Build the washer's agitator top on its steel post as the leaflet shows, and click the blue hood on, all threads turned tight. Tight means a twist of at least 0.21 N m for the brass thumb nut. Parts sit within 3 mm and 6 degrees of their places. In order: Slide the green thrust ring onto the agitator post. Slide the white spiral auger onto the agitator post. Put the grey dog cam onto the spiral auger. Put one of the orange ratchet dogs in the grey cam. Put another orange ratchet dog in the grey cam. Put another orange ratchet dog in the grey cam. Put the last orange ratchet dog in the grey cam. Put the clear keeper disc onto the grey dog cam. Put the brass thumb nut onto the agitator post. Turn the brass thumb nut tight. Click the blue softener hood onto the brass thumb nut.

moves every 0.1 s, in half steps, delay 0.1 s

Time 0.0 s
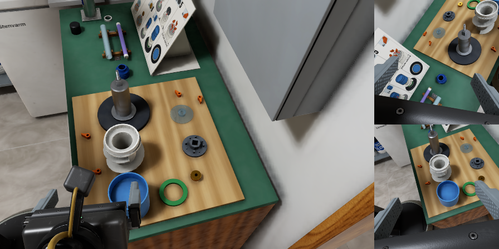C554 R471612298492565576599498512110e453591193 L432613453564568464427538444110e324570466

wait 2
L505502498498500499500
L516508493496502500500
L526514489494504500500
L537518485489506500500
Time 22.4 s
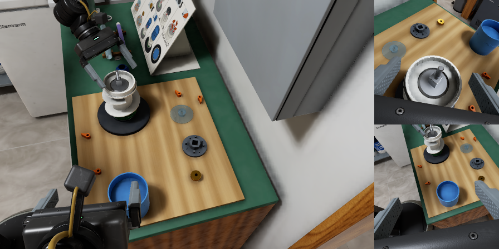C554 R471612299492565576599498512110e453591193 L463659404560559446433500426099e375594476

L595486453499466497488e608510475
L599496450499464497500
L596496451501464498489
L592502449501464498500
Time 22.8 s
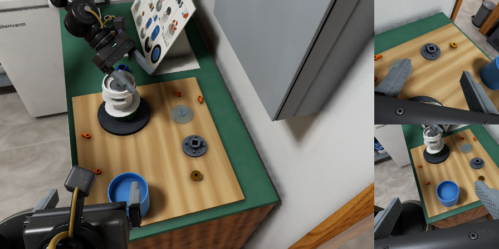C554 R471613298492565576599498512110e453591193 L482655395572558461453500412075e396596471

L593508452499464497488
L591522451499462497500
L588538454501462498492
L577558460501462498500e595536405
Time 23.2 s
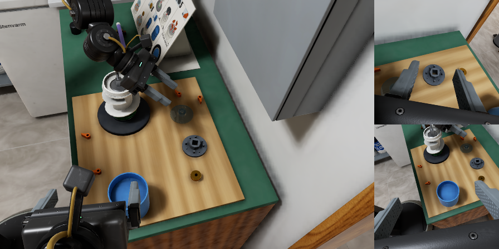C554 R471612299492565576599498512110e454591193 L502657384580557481478500403052e421601457

L562574469501464498500e573550407
L548590479501464498500e554566412
L531598487501464498500
L518598494501466498500
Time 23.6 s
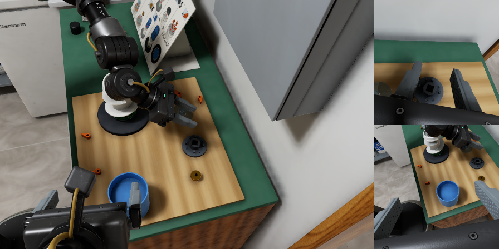C554 R471613298492565576599498512110e454591193 L517672377583556503504500400044e438611438

L508590501501470498500
L503570503501478498500
L499552502502488501500
L499528502500494500500
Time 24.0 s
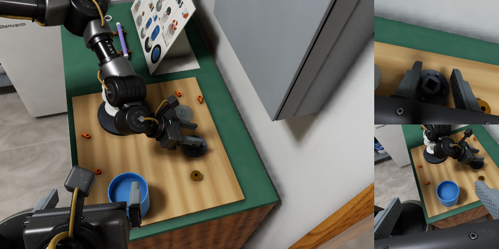C554 R471613298492565576599498512110e454591193 L520690377581554521526500403044e441623424

hold
hold
hold
L500510500
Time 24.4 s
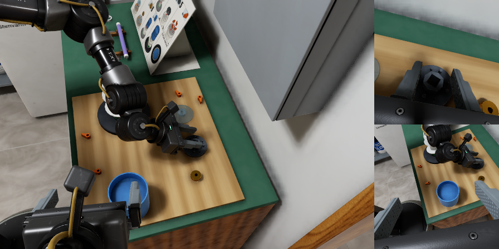C554 R471612298492565576599498512110e454591193 L520693377581554523528500404044e442625422

L503522499500502500500
L503526499
L502520501
L500512500
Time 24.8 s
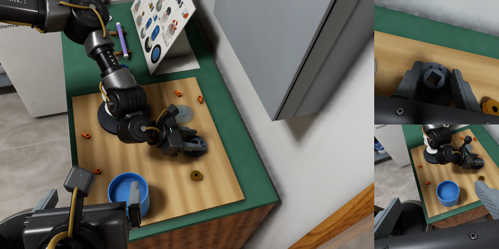C554 R471612298492564576599498512110e454591193 L520697377581554523527500404044e442626421

hold
L498500499
L498500499500500500460
L500500500500500500460
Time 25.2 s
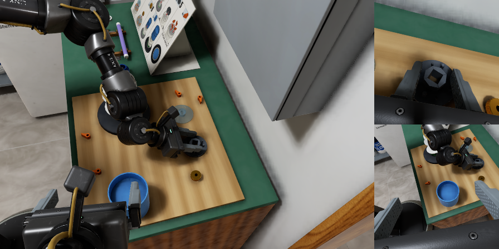C554 R471612298492565576599498512110e454591193 L520698377581554523527500404044e442626420

L500500500500500500460
hold
hold
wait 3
L500474500500502500500
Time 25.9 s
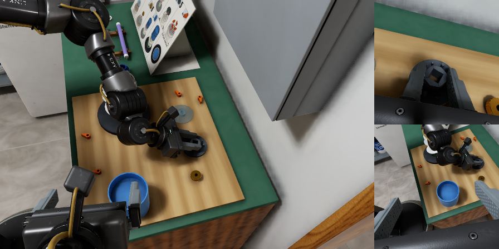C554 R471612298492564576599498512110e454591193 L520699377581554523527500404031e442626420

L500448500500504500500
L498424499500516500500
L494412500500528500500
L488400504500536500500
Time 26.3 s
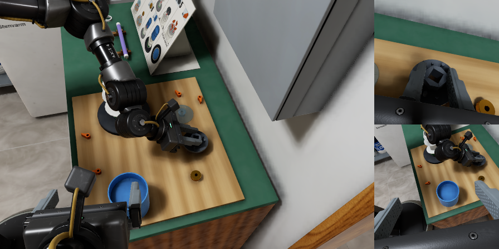C554 R471613298492564576599498512110e454591193 L520689376582554518522500402031e442621425

L478398506500538500500
L464402513500540500500
L455406520500540500500
L441414528500542500500
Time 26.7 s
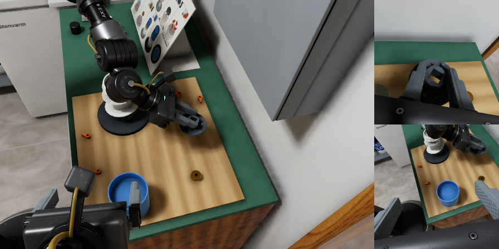C554 R471613298492564576599498512110e453591193 L514665378584554493491500400031e433601446

L430424534500542500500
L421438541500542500500
L415452545500540500500
L410462545500540500500
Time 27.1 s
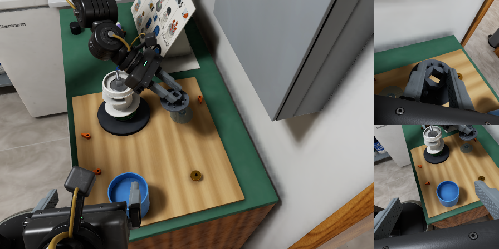C554 R471612298492564576599498512110e453591193 L501652385579554471466500406031e418594460

L406470546499540502500e378478560
L404474549499542502500e376480549
L404478549500542500500e378484539
L407484548498538499500e390492526
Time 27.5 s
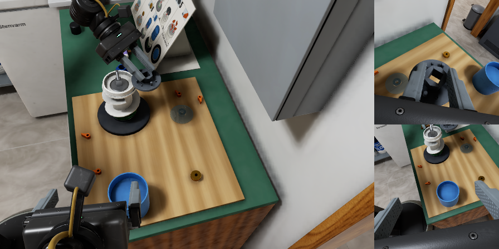C554 R471612298492564576599498512110e453591193 L481645394567555450440500420031e392589473

L418492542497534501500
L440510530499526502500
L466528519500516500500
L485542509500508500500
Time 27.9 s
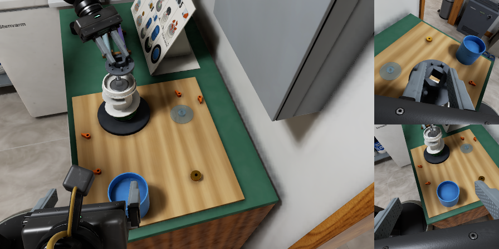C554 R471612299492565576599498512110e453591193 L464643403553554435423500437031e373588477

L497548503
L500546500
L497538501
L497522501
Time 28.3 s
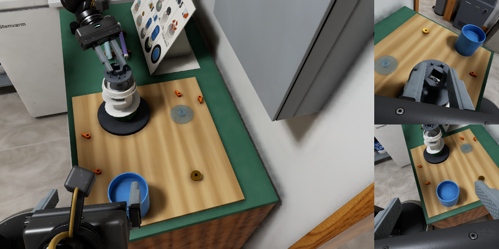C554 R471613298492565576599498512110e453591193 L462653404551554433420500440031e374590477

hold
hold
hold
hold
L500502500
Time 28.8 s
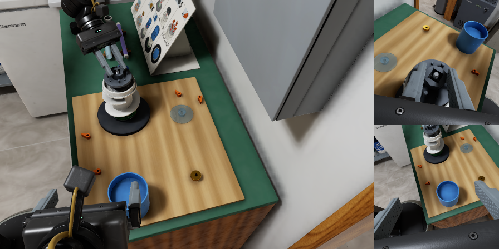C554 R471612298492564576599498512110e453591193 L462655404551554433420500440031e374591476

L501506498
L501508498
L500508500
L500508500
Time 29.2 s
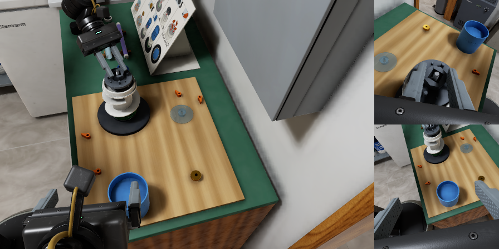C554 R471612299492565576599498512110e453591193 L462657404551554433420500440031e375591476

L500508500
L498508499
hold
hold
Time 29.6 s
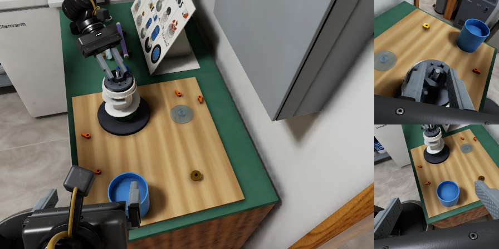C554 R471613299492565576599498512110e453591193 L462658404551554433420500440031e376592476

hold
L500498500
hold
L502502501
L500506500
L500512500
